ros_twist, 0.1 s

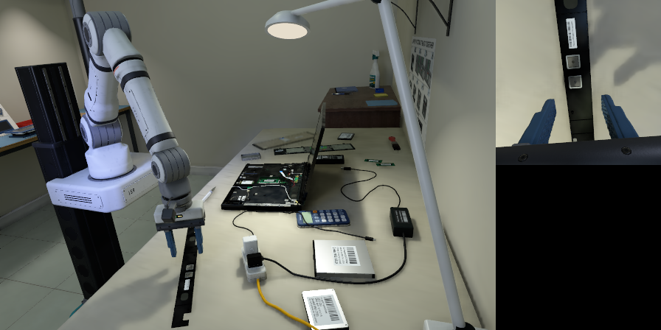R 518 -244 41, 0 0 -100, -88 -47 0, 54. Base. Camera 962 -798 505, -39 85 -35, 92 39 -9

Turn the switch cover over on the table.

twist: {linear: {x: 0.002, y: -0.003, z: -0.081}, angular: {x: 0.00, y: 0.00, z: 0.00}}
gripper: {position: 0.054}
cmd_vel: {linear: {x: 0.000, y: 0.000}, angular: {z: 0.00}}
